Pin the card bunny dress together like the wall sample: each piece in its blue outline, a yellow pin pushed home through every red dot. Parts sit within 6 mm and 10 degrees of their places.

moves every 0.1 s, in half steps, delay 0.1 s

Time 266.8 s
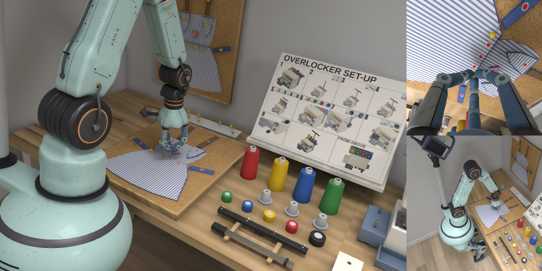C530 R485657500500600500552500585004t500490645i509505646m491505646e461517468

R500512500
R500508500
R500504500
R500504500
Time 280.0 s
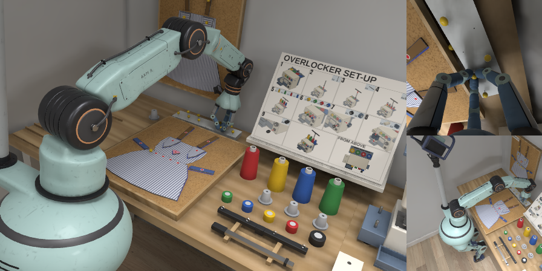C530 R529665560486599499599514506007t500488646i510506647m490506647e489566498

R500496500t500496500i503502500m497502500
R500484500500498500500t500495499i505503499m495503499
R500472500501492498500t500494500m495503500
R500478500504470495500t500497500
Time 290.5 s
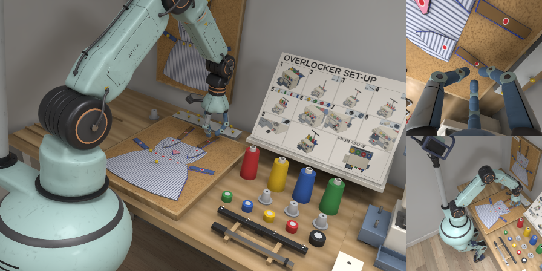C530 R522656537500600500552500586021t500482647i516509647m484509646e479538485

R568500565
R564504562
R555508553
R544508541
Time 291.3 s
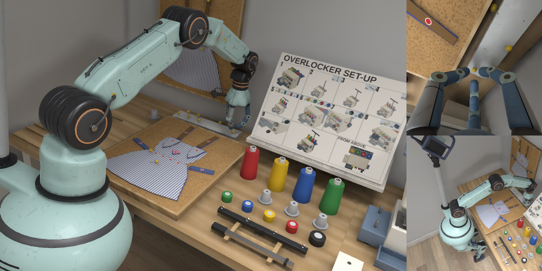C530 R540657554500600500552500586021t500482647i516509647m484509646e489558494

hold
hold
R500512500
R500524500
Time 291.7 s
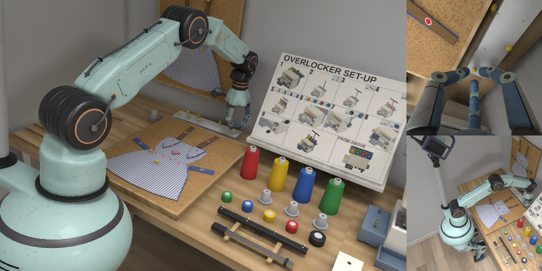C530 R540658554500600500552500586021t500482647i516509647m484509646e489558494

R502528501
R502524501
R500516500
hold
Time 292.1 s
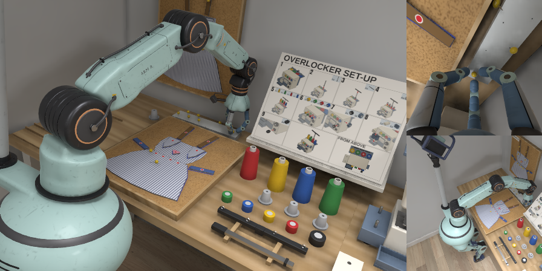C530 R540663554500600500552500586021t500482647i516509647m484509646e490561495

R500502500
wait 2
Rt500505500i496497500m504498500
hold
Rt500505500i496497500m504498500
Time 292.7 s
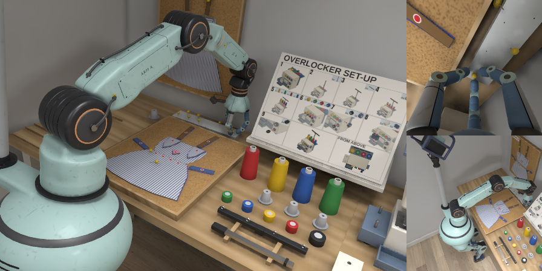C530 R540664554500600500552500586017t500484647i514508647m485509647e490561495

Rt500505500i495498500m504497500
Rt500505500i495498500m504497500
Rt500505500i495498500m504497500
Rt500503498i496497497m504498497
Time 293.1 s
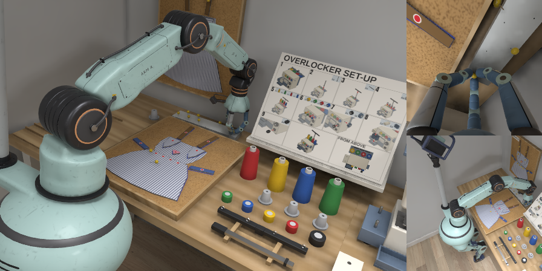C530 R540664554500600500552500586008t500489647i510506647m489506647e490561495

R500502500t500509494i488493492m512493492
Rt500515490i481489486m519489486
Rt500517490i479488485m521488486
Rm520489486
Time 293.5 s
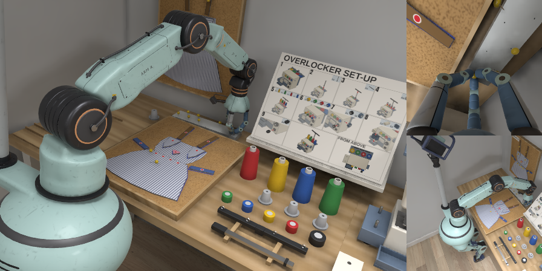C530 R540664554500600500552500586004t500490646i509505646m490505646e490561495

hold
Ri480489486
Rt500515492
hold
hold
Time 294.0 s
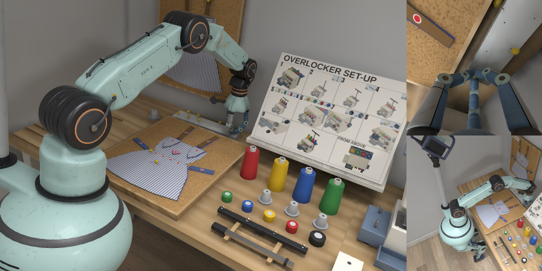C530 R540664554500600500552500586004t500491646i509505646m491505646e490561495

R500496500
R500492500
R500484500
R500480500
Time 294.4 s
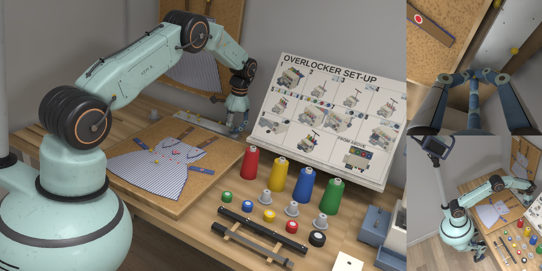C530 R540663554500600500552500586004t500491646i509505646m491505646e489560495

R500476500
R500476500
R500482500
R500492500
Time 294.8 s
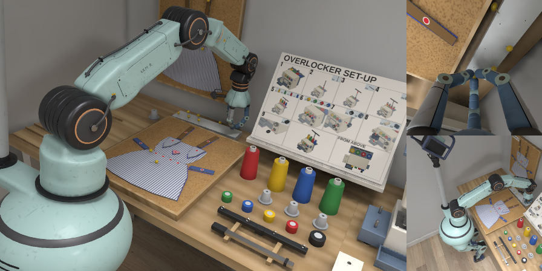C530 R540657554500600500552500586004t500491646i509505646m491505646e489558494

hold
hold
hold
R484490488
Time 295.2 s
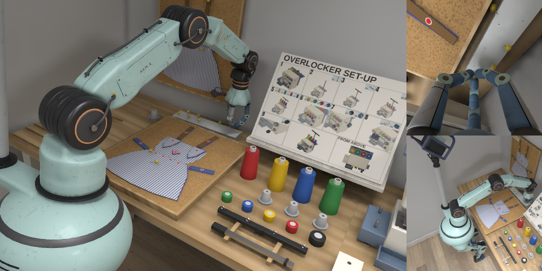C530 R540657554500600500552500586004t500491646i509505646m491505646e489558494

R467480474
R447482457502500497500
R432496445
R425500440502500497500
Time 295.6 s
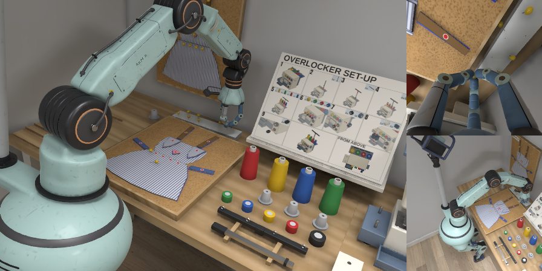C530 R529654545502600501552498586004t500491646i509505646m491505646e482543489

R426502443
R440502454501500498500
R460502467
R481502483
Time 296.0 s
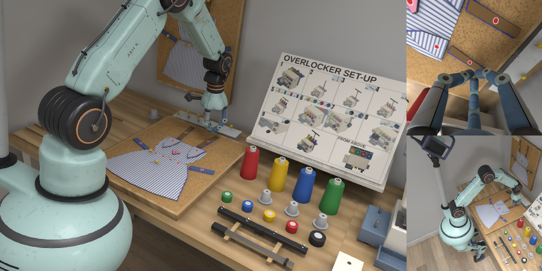C530 R517655535504600503552495585004t500491646i509505646m491505646e475533483

hold
R500500500
Rt500515491i479490486m520490487
hold
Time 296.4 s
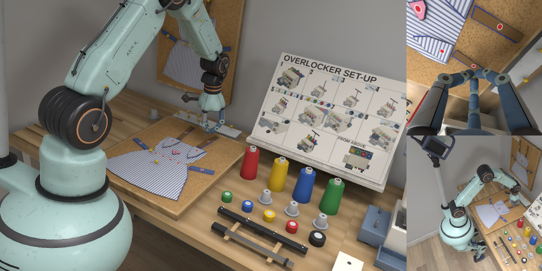C530 R516655534503600503552496586004t500491646i509505646m491505646e475532483

hold
R500508500502500501500
R503514500
R503512500
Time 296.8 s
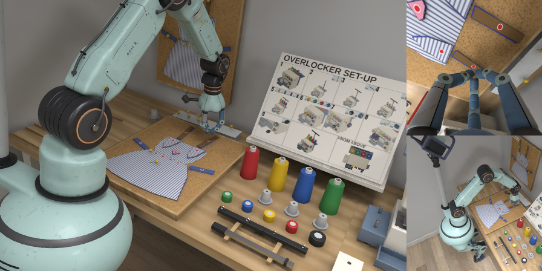C530 R516656534503600504552496586004t500491646i509505646m491506646e475533483

R500506500500502500500
R500504500
R500502500
hold
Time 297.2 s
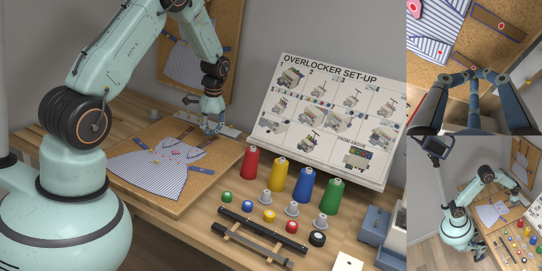C530 R516657534503600504552496585004t500491646i509505646m491506646e476534483

hold
R500520500
R500538500
R500530500
hold
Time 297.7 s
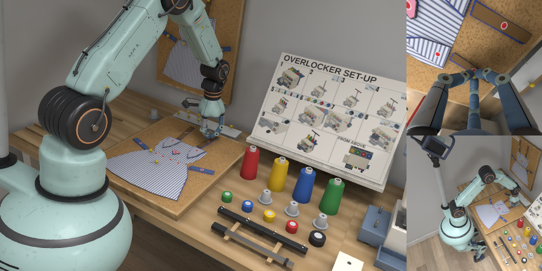C530 R516662534503600503552496585000t500494644i505503644m494504644e477536485

Ri486492490m516489489
Ri486492490
Rt500499503i502501504m498499503
Rm499498502
